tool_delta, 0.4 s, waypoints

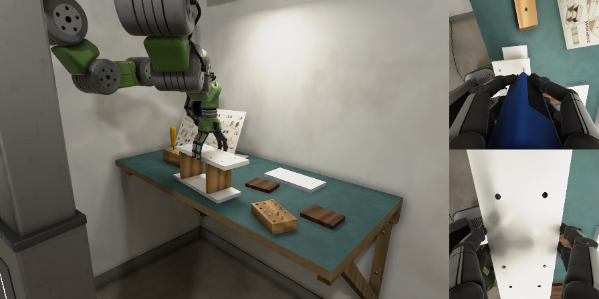R -58 342 1130, 0 100 0, 78 0 63, 113, tips 18 -67 148, 18 63 148, -18 63 148, -18 -66 147. L -116 214 1260, 1 100 -1, 85 -1 53, 18, tips 21 15 144, 18 -19 145, -18 -16 145, -18 17 145. Base. Camera 503, 0 28 96, 100 0 0

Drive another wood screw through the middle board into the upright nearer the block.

R498501509500499499485t500537502i500435490m500433489r500575488 L500499522501499503485t497468480i498547468m500547466r500453466 B500500500
